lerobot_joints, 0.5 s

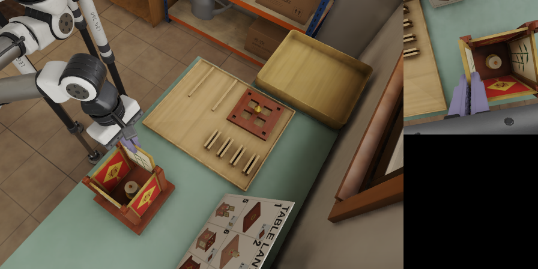R joints 59 102 -68 104 -81 93 31, 753 -27 273, 27 8 -96, 29 -96 0, 4. Torso joints 640. Base. Camera 1050 -83 875, -33 31 -89, 62 78 4
{"j1.pos": 59.2, "j2.pos": 102.4, "j3.pos": -68.5, "j4.pos": 103.7, "j5.pos": -80.7, "j6.pos": 93.5, "j7.pos": 30.9, "grip.pos": 3, "t1.pos": 640.3, "forward.pos": 0.0, "left.pos": 0.0, "turn_left.pos": 0.0}

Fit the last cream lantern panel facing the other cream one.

{"j1.pos": 61.2, "j2.pos": 97.0, "j3.pos": -74.7, "j4.pos": 109.6, "j5.pos": -86.9, "j6.pos": 87.8, "j7.pos": 32.7, "grip.pos": 0, "t1.pos": 640.3, "forward.pos": 0.1, "left.pos": -0.2, "turn_left.pos": 0.0}
